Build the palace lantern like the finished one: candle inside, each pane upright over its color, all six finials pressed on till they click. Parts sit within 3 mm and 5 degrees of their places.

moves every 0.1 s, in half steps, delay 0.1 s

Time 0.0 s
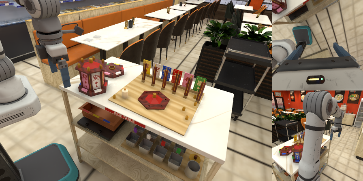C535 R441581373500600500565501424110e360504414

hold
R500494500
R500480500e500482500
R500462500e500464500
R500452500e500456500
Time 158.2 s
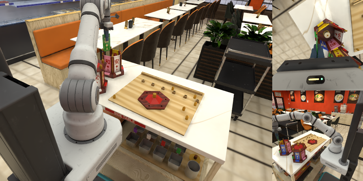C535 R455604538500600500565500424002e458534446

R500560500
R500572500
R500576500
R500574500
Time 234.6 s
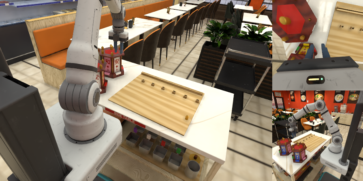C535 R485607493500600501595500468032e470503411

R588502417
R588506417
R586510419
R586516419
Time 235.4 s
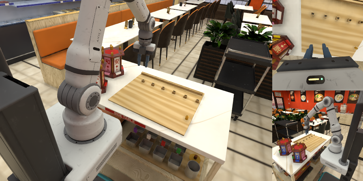C535 R520611460500600501595501468032e481497396

R584530422
R584534422
R584536422
R582540423
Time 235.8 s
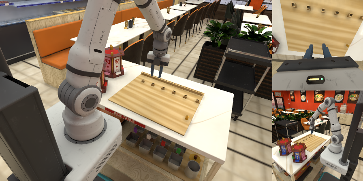C535 R540619441500600501595501468032e491499391

R582544423
R581548425
R581552428
R580554429
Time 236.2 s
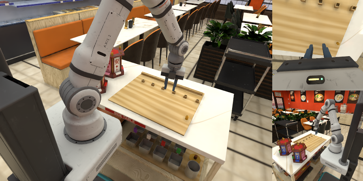C535 R555627427499600501595501468032e501502389

R577556429
R569554436498500499500
R558548445
R541538462
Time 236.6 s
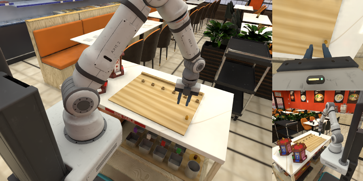C535 R573640410499600501595501468032e518511386

R525528477
R514514491
hold
hold
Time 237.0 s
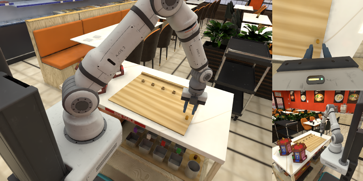C535 R578645406500600500595500468032e522514385

hold
hold
hold
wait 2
R500520503
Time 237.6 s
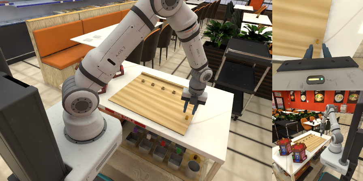C535 R578645406500600500595500468032e522514385

R502538504
R502542504
R502532501
R498518499
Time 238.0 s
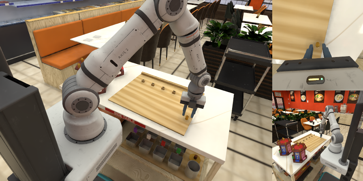C535 R578653407500600500595500468032e526519387

R500506500
hold
R500500500
R500500500500500500475
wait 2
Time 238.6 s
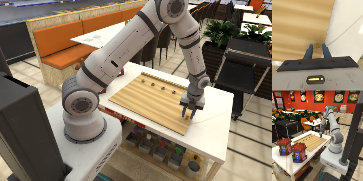C535 R578654407500600500595500468032e527519387

hold
hold
hold
hold
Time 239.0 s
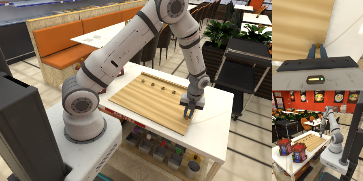C535 R578654407500600500595500468015e527519387

hold
R498486499
R495474503
R480468523
R463468545
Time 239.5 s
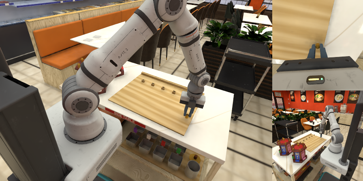C535 R576649409500600500595500468015e524516387

R445466566
R432462579
R425462586
R427464587
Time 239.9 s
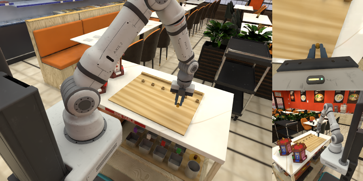C535 R563641425501600500595499468015e513510394

R427466587
R425464586
R425464586
R427464587
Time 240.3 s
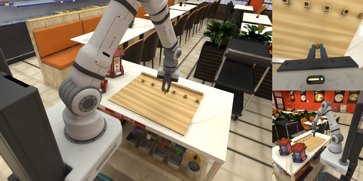C535 R549635441501600500595499468016e504507399

R427464587
R427464587
R427464587
R427464587
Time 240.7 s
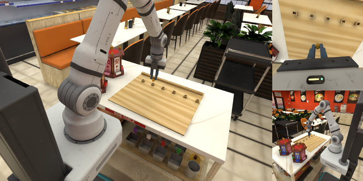C535 R533627460501600500595499468016e493505404

R427464587
R425464586
R425464586
R428464586
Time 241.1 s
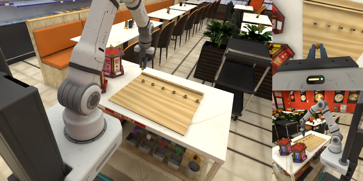C535 R515618481501600500595499468016e483506412

R428464586
R425464586
R425464586
R428466586
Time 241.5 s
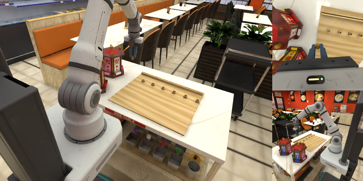C535 R501612497500600499595499468016e478508418

R431468583
R433472577
R444478565
R458488548
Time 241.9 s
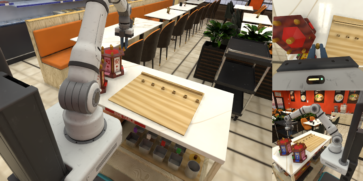C535 R485605516500600499595499468016e471516429

R478502528
R490510512
R497510503
hold
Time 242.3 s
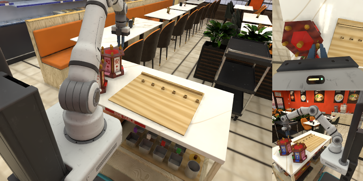C535 R481606520500600500595500468016e470518432

hold
hold
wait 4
R502512501
R502524501
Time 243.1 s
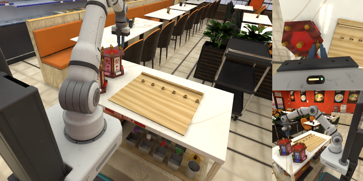C535 R482606520500600500595500468016e470518432

R502528501
R502524501
R500522500
R500522500
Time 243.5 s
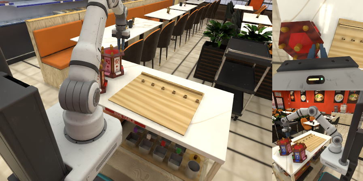C535 R482612520500600500595500468016e470521434

R499522502
R500520500
R500524500
R500532500
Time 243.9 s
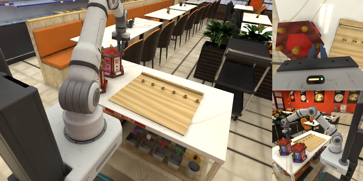C535 R482615521500600500595500468016e470521435

R500532500
hold
hold
R500520500
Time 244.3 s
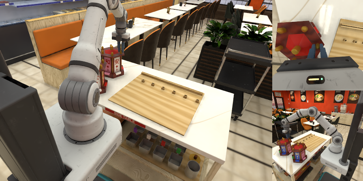C535 R482615521500600501595500468015e470521435

R498510499
R500500500
R500492497
hold
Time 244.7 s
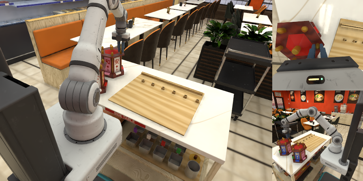C535 R482615521500600500595500468015e470521435

hold
R500494500
hold
hold
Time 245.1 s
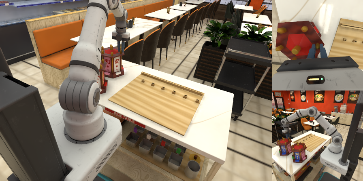C535 R482614521500600500595500468015e470521435

hold
hold
hold
R501500498
R501504498
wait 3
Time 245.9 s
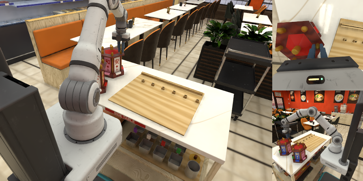C535 R482615521500600500595500468015e470521435

R498500499500500500511
hold
hold
hold
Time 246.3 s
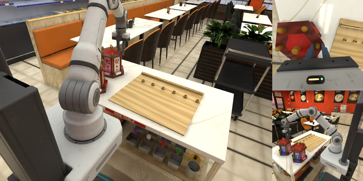C535 R482615521500600500595500468026e470521435

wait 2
R500482500
R500464497
R490452484
R479446469
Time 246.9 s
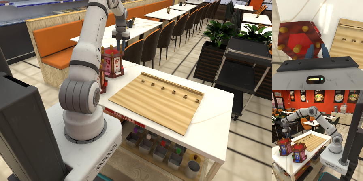C535 R482610520500600500595500468026e469518432

R465438449
R456430432500500500534
R451428426
R452430427
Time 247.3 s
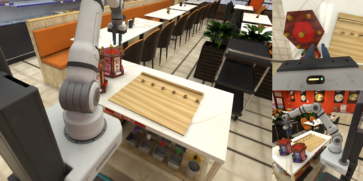C535 R475598510500600500595500468026e466509422

R457440436
R465452449
R475472465
R484490478
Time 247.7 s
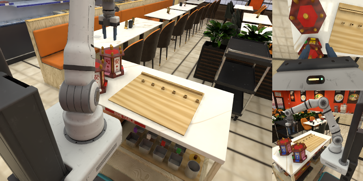C535 R465584496500600500595500468060e461499405

R494500489
R498500496
hold
hold
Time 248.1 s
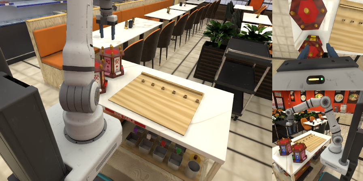C535 R464584493500600500595500468060e461498404

hold
hold
hold
hold
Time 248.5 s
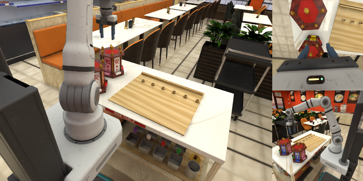C535 R464584494500600500595500468060e461498404

hold
hold
hold
hold
